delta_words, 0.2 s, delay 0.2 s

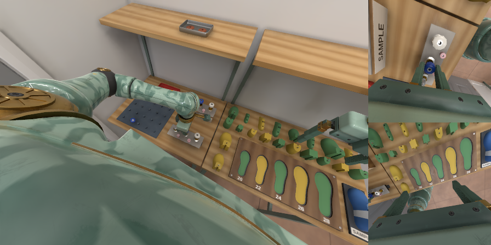R 402 338 113, 0 100 0, 84 0 -54, 110. L 10 548 281, 0 100 0, -36 0 -93, 26. Base. Head 32 59. Camera 631, 0 86 51, 100 0 0

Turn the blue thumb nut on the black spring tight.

R right 0 L left 1 cw 56 tipleft 1 close 10 B500500500
